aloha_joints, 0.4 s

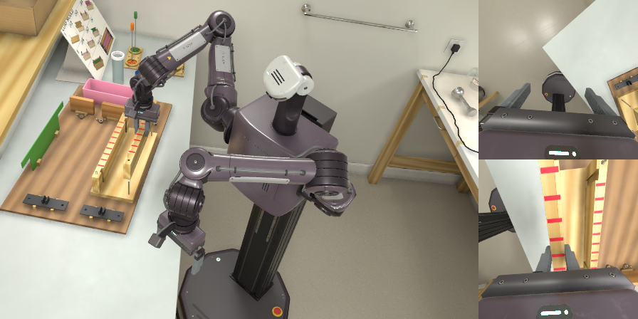R joints 48 144 -49 138 -71 30 -113, 194 -459 192, 0 0 -100, 57 -82 0, 24. L joints 143 6 -127 79 -74 57 154, 510 52 327, 0 0 -100, 0 -100 0, 110. Torso joints 730. Base. Camera 990 458 1280, -61 -38 -69, -65 74 17
[2.498, 0.096, -2.223, 1.383, -1.293, 0.995, 2.681, 1.00, 0.845, 2.507, -0.859, 2.416, -1.246, 0.519, -1.973, 0.22, 0.730, 0.000, 0.000, 0.000]

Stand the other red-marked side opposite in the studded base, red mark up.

[2.498, 0.097, -2.223, 1.383, -1.293, 0.994, 2.681, 1.00, 0.844, 2.498, -0.891, 2.418, -1.229, 0.491, -1.982, 0.00, 0.730, 0.000, 0.000, 0.000]
